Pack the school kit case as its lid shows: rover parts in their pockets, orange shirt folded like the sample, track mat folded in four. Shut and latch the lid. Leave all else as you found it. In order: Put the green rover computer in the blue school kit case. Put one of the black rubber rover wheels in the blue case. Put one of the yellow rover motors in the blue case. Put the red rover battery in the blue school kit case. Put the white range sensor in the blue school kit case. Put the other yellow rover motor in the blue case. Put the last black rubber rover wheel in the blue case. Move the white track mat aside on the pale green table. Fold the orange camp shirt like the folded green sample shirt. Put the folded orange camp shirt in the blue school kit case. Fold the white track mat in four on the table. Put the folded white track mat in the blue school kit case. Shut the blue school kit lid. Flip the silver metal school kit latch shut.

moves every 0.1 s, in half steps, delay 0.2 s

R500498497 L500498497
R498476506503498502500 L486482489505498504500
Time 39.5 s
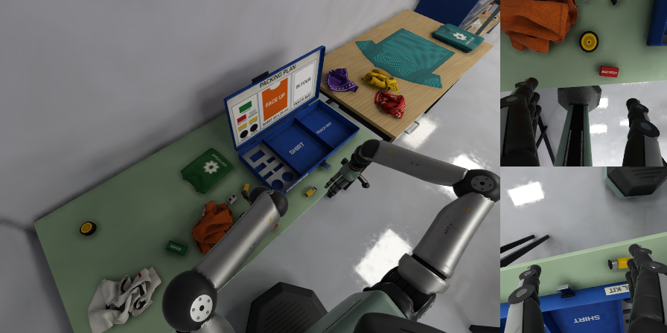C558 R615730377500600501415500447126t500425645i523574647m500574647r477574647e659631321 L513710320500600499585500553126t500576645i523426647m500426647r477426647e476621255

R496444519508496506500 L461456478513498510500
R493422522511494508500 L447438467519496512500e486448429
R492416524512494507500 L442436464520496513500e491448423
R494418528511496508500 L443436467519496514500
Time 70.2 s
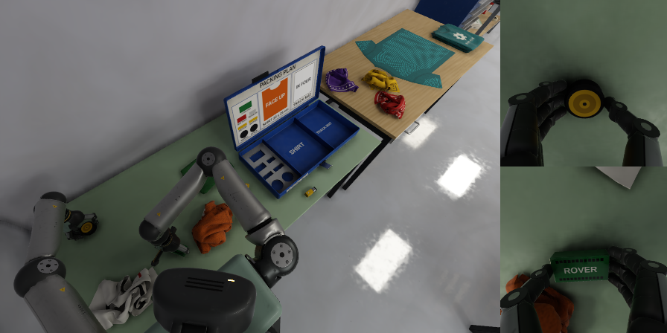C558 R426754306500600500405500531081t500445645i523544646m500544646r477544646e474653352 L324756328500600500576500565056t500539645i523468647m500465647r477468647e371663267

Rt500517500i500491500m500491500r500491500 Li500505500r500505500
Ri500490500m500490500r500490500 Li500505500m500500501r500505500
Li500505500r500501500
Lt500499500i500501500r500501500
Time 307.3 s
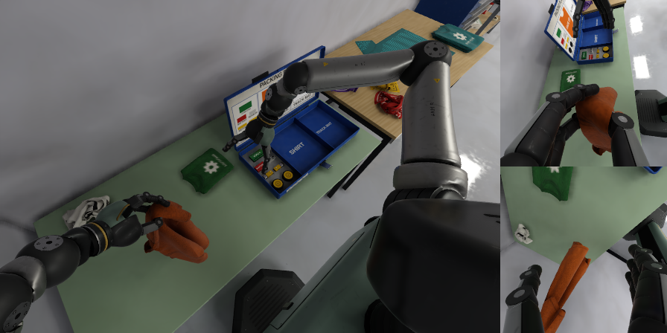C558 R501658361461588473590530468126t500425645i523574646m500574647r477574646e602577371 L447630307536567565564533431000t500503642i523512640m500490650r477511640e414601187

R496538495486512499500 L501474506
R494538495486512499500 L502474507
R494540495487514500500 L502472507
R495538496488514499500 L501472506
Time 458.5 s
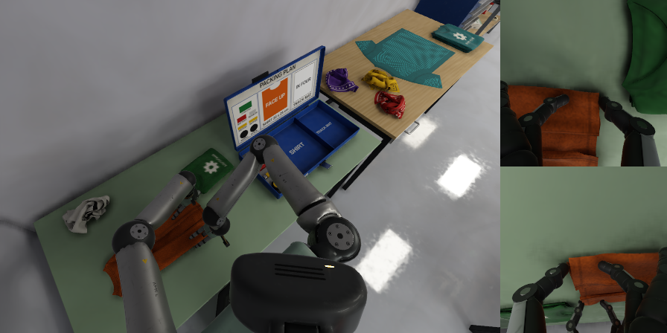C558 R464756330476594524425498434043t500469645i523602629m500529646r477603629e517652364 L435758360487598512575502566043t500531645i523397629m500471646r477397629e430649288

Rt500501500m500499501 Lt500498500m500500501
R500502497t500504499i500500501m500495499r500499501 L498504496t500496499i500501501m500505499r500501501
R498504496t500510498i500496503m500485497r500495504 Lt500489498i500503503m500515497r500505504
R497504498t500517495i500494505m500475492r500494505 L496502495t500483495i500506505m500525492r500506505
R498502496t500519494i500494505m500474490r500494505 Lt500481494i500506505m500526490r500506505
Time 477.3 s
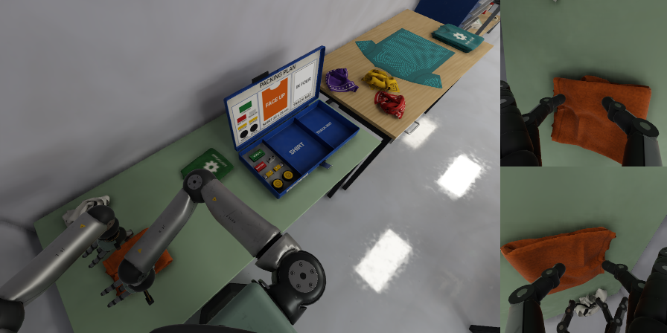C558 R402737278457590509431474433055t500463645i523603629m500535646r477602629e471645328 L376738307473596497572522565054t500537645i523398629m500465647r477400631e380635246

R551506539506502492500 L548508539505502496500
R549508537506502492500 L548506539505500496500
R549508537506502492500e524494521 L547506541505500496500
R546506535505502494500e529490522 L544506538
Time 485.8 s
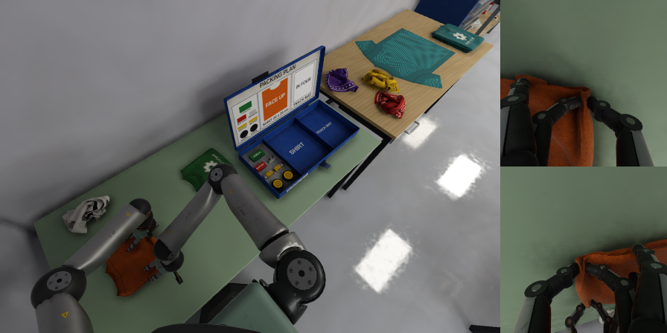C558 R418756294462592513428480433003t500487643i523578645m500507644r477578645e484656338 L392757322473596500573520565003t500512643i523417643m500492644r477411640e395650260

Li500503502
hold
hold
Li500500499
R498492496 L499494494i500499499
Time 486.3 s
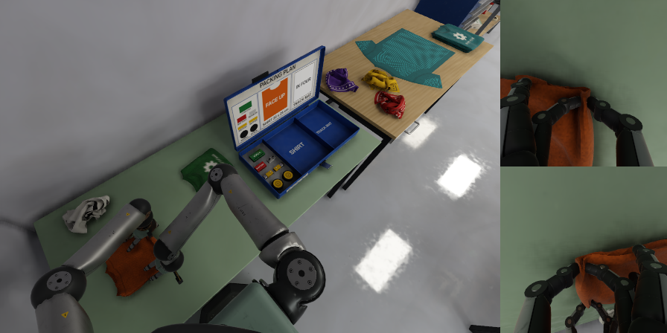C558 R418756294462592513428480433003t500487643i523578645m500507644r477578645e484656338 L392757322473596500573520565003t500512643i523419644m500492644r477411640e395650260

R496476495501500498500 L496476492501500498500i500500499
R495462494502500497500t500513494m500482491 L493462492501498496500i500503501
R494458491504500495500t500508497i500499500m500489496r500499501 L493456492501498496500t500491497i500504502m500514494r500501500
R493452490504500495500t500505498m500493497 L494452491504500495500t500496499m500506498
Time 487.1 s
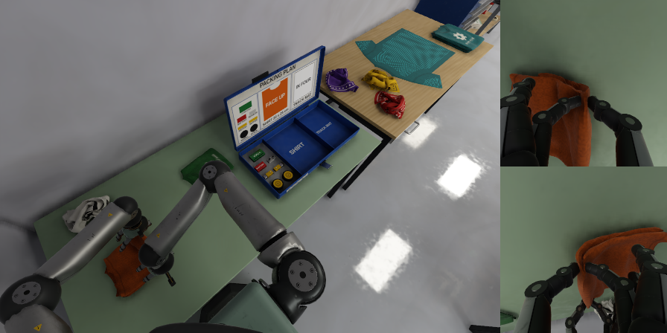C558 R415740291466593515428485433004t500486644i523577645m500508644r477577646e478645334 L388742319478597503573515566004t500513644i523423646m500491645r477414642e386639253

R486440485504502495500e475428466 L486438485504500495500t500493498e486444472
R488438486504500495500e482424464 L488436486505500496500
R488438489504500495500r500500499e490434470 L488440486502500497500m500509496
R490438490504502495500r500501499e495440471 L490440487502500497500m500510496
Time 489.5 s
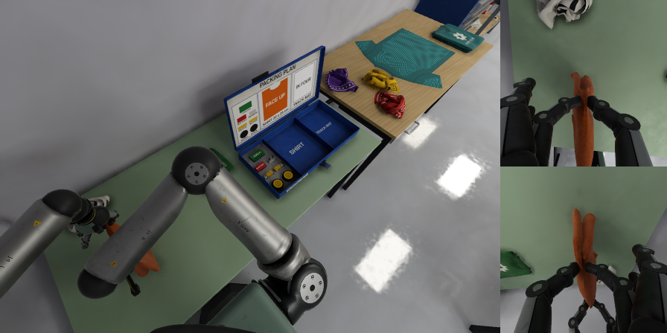C558 R408695285475594523425496434004t500486644i523578645m500508645r477577645e477598311 L381696313486598510575504566003t500513644i523423646m500491645r477417643e382606233

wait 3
R503496500 L503494500
R503484500e498486499 L503484500e502488504
R503466500e498470499 L504466498e501470506
R504454498e499460502 L504454498e502460504
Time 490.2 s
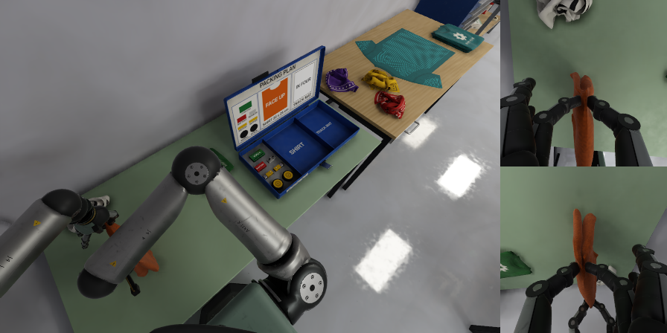C558 R408694285475594523425496434004t500486644i523578645m500508645r477577645e477596311 L381695313486598510575504566003t500513644i523423646m500491645r477417643e382605233

R504450498e499458502 L504450498e502458504
R503454500e499460502 L503454500e501460506
R503464500e496464502 L503464500e501466506
R503482500e496482502 L501482498e501482506
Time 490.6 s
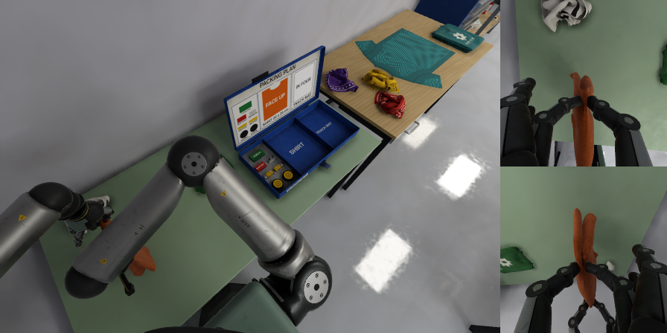C558 R408683285475594523425496434004t500486644i523578645m500508645r477577645e478587311 L381685313486598511575504566003t500513644i523423646m500491645r477417643e382595233

hold
hold
L503496500
hold
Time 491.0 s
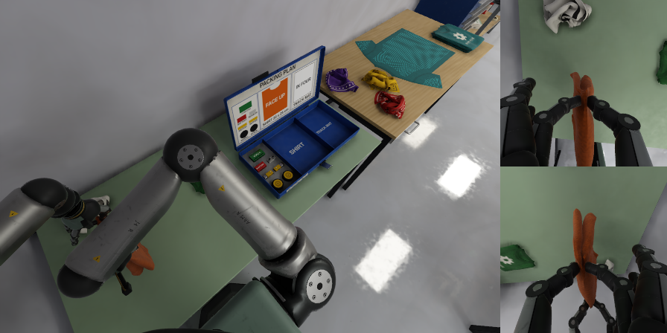C558 R408681285475594523425496434004t500486644i523578645m500508645r477577645e477584311 L381683313486598510575504566003t500513644i523423646m500491645r477417643e382592233

hold
hold
hold
hold
R512498507500486500500 L500498493500486500500
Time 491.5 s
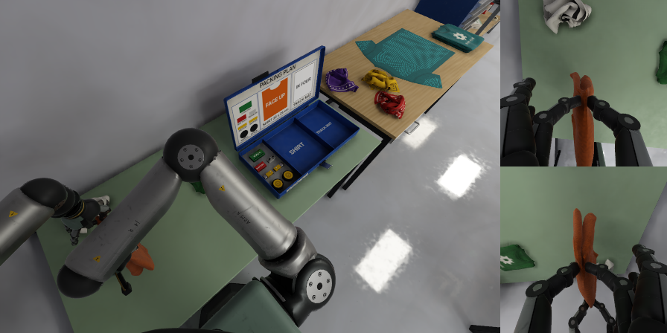C558 R408681285475594523425496434004t500486644i523578645m500508645r477577645e477584311 L381683313486598510575504566003t500513644i523423646m500491645r477417643e382592233

R524498515500472500500 L500496487500472500500
R529496522500466500500 L501496486500466500500e506494505
R527496521500466500500t500510496m500487494 L501496486500466500500e511488506
R524496521500468500500t500509497m500489495 L500496483500466500500e508492503
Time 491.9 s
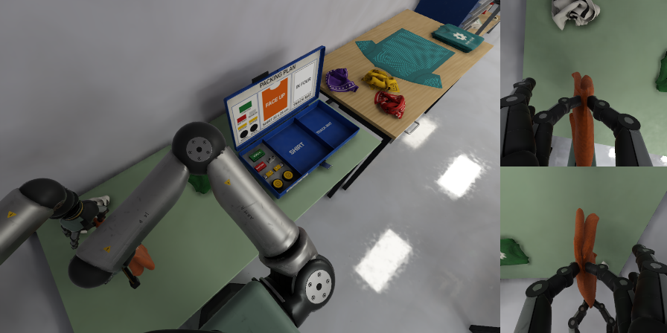C558 R411681287472594519437497422004t500486644i523578645m500508645r477578645e483583317 L380683311485598508563504578003t500513644i523423646m500491645r477417643e382592233

R521496521500468500500t500511496m500486494 L502496481500468500500i500499499e503498502
R521496521498466499500t500509497m500488495r500500501 L502498481500468500500e506494505
R521498521498468499500 L504498481500468500500e510490503
R517498523499468502500t500511496m500485493 L507496480500468500500e508494503
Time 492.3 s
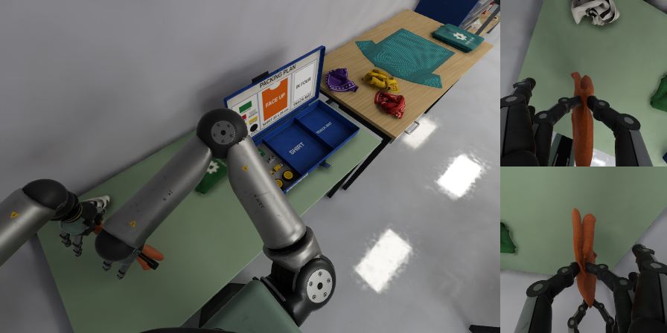C558 R416681292468594511459497409003t500487645i523578645m500508646r477578645e493584326 L380682307483599504541503591003t500512644i523423645m500491645r477417643e383589233

R516496522499468502500t500509496i500499500m500487494 L507494480500468500500e503498502
R515496524500468500500t500508497m500489495 L506496479500466500500e505494504
R515498524500466500500 L507498478500466500500e510488503
R512498524500466500500i500501500 L509498479500468500500
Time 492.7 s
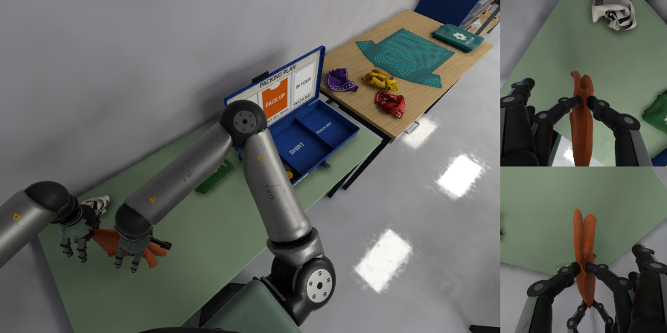C558 R419680298466594502483496402003t500487645i523577645m500508646r477578646e502586333 L381682303483598499517504598003t500512644i523422645m500491645r477417643e384587232

R510498523500468500500m500488495 L511496478500468500500
R507496523500468500500t500509496m500487494 L513496480498468499500e506496502
R507496523500468500500t500508497m500488495 L513498480498468499500e512488504
R506496522500468500500 L514496481500468500500e508492503
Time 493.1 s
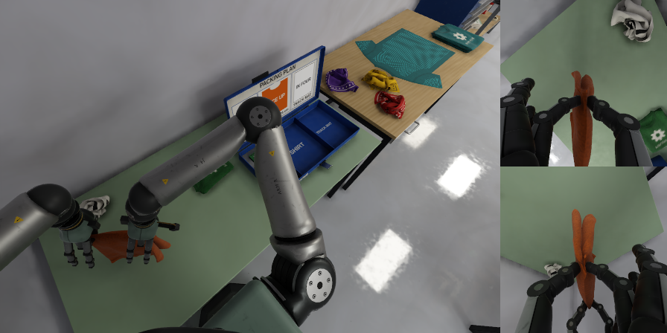C558 R421680303466594494509496400003t500487645i523578645m500508646r477578646e510588337 L383681298484599495492504600003t500512644i523422645m500491645r477417643e385586231

R503496522500466500500 L516496479500466500500e502498501
R501498521500468500500 L516498479500468500500e504496501
R501498521500468500500 L517498480500468500500e510490500
R500496520500468500500 L520496480500468500500e506494502
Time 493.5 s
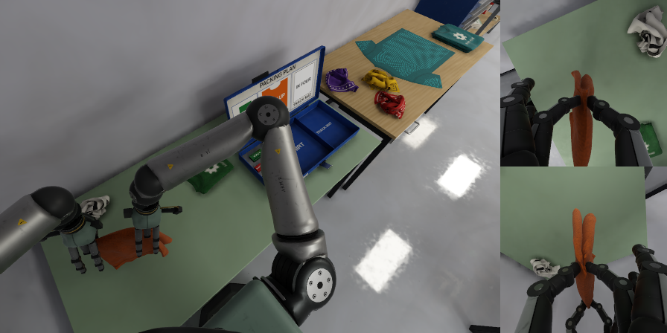C558 R422680308469594485533496406003t500487645i523578645m500508646r477578646e513589339 L386681294485599491467504594003t500512644i523422645m500491645r477417643e386584230

R500496520500468500500 L522496481500466500500e502500501
R498496519500466500500 L523498483500466500500e504496501
R497498518500470500500 L520498483500470500500e509490502
R497496510500482500500 L512496487500482500500e506492502
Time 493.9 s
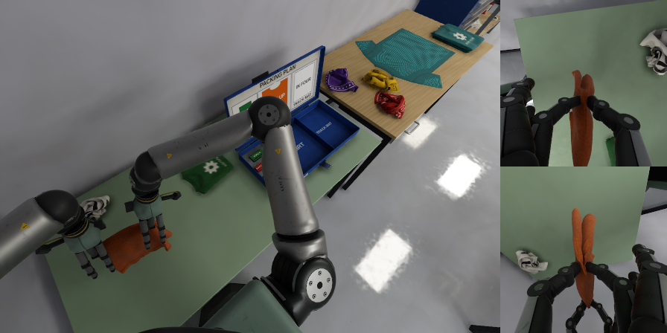C558 R422680313474594478556496417003t500488645i523578645m500508646r477578646e513590339 L390681290488598487444504583003t500512644i523422645m500491645r477417643e387582230

hold
L501498498
hold
hold
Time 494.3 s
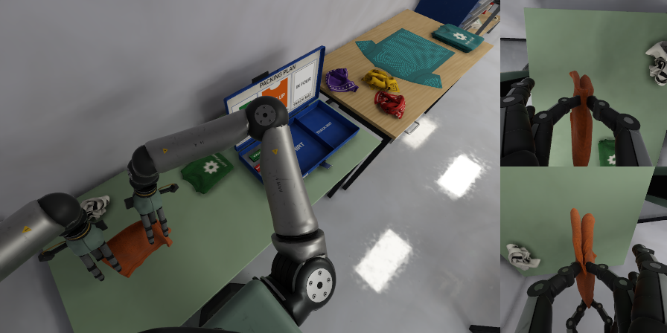C558 R421679315476594476562496422003t500488645i523578645m500508646r477578646e512589339 L392681289489598486438504578003t500512644i523422645m500491645r477417643e388581229

hold
R500500497
hold
hold
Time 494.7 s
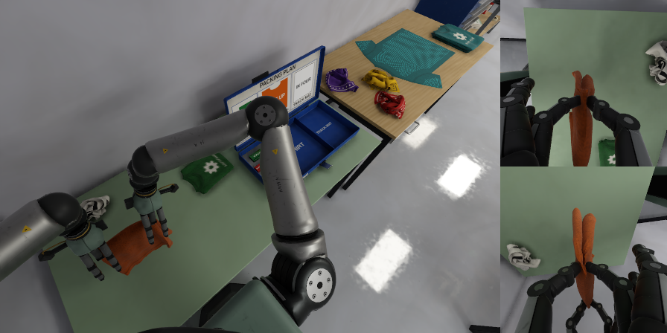C558 R421679315476594476562496422003t500488645i523578645m500508646r477578646e512589339 L392681289489598486438504578003t500512644i523422645m500491645r477417643e388581229

hold
hold
hold
hold
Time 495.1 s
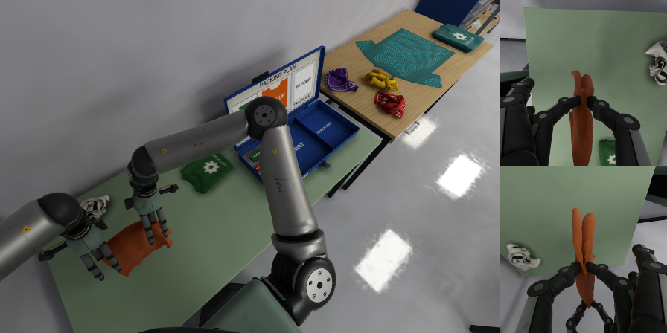C558 R421679314476594476562496422003t500488645i523578645m500508646r477578646e512589339 L392681289489598486438504578003t500512644i523422645m500491645r477417643e388581229

hold
hold
hold
hold
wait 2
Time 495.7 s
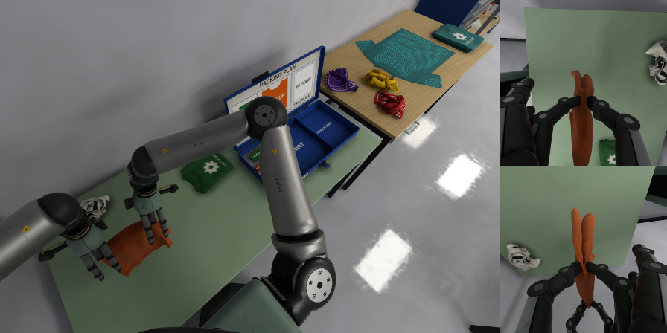C558 R421679314476594476562496422003t500488645i523578645m500508646r477578646e512589339 L392681289489598486438504578003t500512644i523422645m500491645r477417643e388581229

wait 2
B500499500
B500495500
B500489500
B500484500
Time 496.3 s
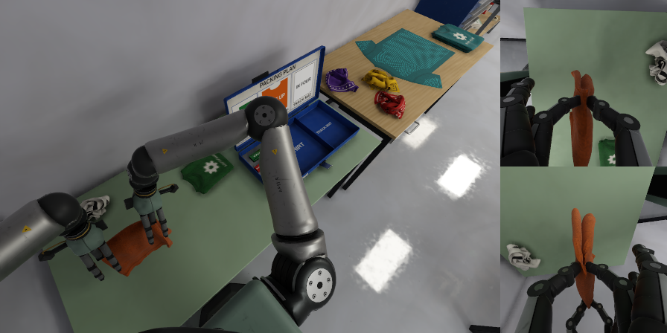C558 R421679315476594476562496422003t500488645i523578645m500508646r477578646e513589340 L392681289489599487438504578003t500512644i523422645m500491645r477417643e389581230

B499479500
B499474500
R506498499 B500469500
B500465499
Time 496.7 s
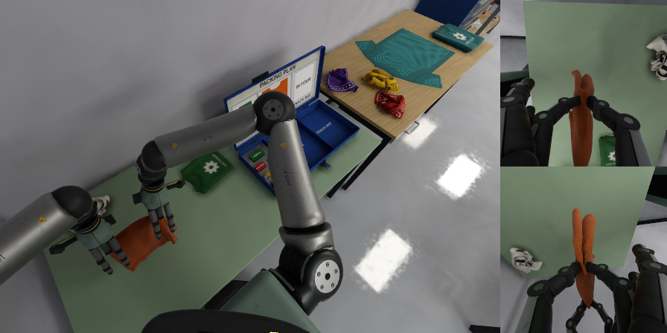C558 R428680320476594476562496422003t500488645i523578645m500508646r477578646e520589345 L399681295489598487438504578003t500512644i523422645m500491645r477417643e395581235

B499461499
B499457500
B499453500
B499449500
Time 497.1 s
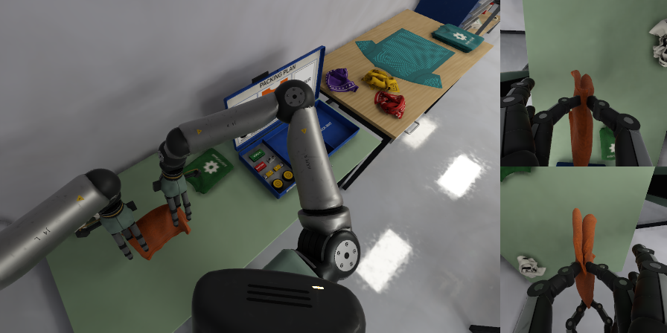C558 R441680332476594476562496422003t500488645i523578645m500508646r477578646e533589356 L412681306489598487438504578003t500512644i523422645m500491645r477417643e408581247

B499445499
B499442499
B499439499
B499437500
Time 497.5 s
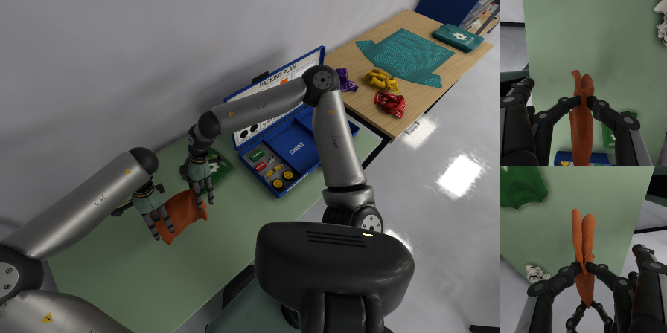C558 R457679345476594476562496422003t500488645i523578645m500508646r477578646e546589367 L428681320489598487438504579003t500512644i523422645m500491645r477417643e422581258

B499435500
B499433500
B499430499
B499429499
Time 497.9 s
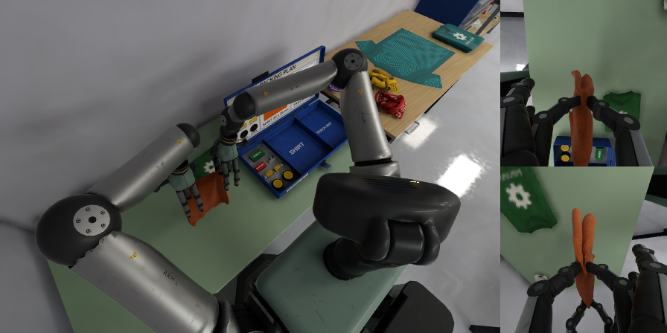C558 R482679366476594476562496422003t500488645i523578645m500508646r477578646e573589390 L453681341489598487438504579003t500512644i523422645m500491645r477417643e449581281

B498429499
B498428499
B499429500
B499428500
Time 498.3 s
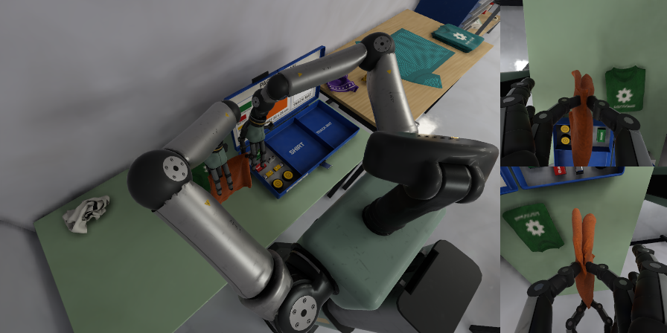C558 R507680387476594476562496421003t500488645i523578645m500508646r477578646e598589410 L478681362489598486439504579003t500512644i523422645m500491645r477417643e473581301

B499430499
B499431499
B499431499
B499433500
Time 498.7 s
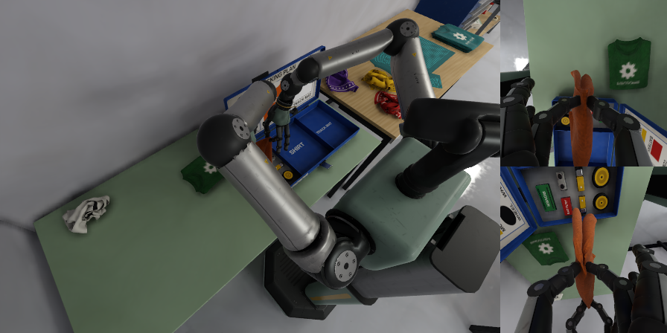C558 R531680407476594476562496421003t500488645i523578645m500508646r477578646e622589431 L502681382489598487439504579003t500512644i523422645m500491645r477417643e497581322

B499435500
B498437499
B498440499
B499442500
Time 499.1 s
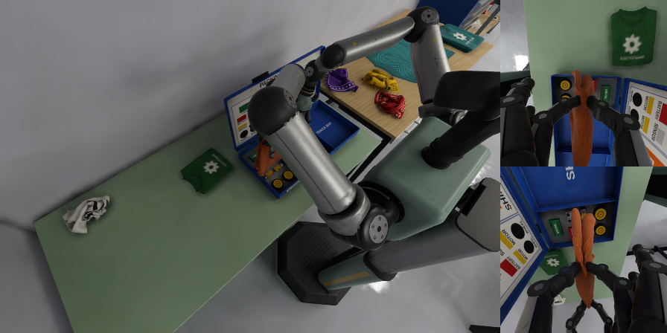C558 R554680426475594476561496421003t500488645i523578645m500508646r477578646e645589449 L524681401489598486439504579003t500512644i523422645m500491645r477417643e520581340

B500447500
B499449499
R498498496500498500500 B499453500
B499457500
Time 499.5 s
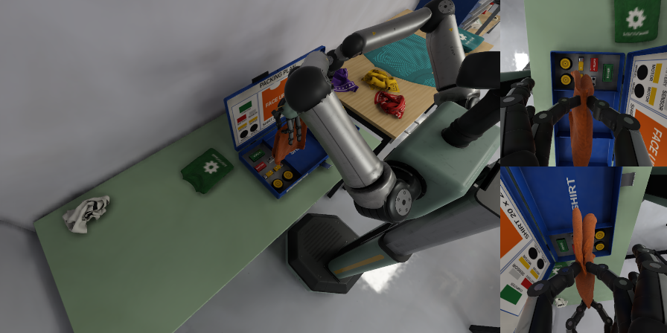C558 R572680441475594476561496421003t500488645i523578645m500508646r477578646e664589465 L543681416489598486439504579003t500512644i523422645m500491645r477417643e539581356

B499461499
B499466499
B500471500
B500475500
